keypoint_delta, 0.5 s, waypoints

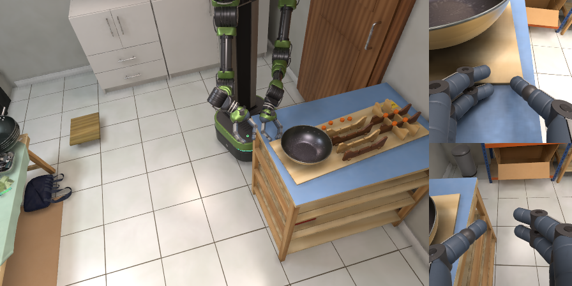R 68 1034 892, 28 57 -77, -94 0 -34, 32, tips 0 -25 146, 12 24 147, -12 24 147. L 211 1183 1021, 21 57 -79, -97 0 -26, 21, tips 0 20 146, 12 -20 147, -12 -15 145. Base. Camera 1206, -6 76 65, 100 8 0

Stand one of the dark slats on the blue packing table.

R500500499496501499505501502t500500501i500501500m500500500 L501496502489500498507500502t500501500i500501499m500481505 B500500500
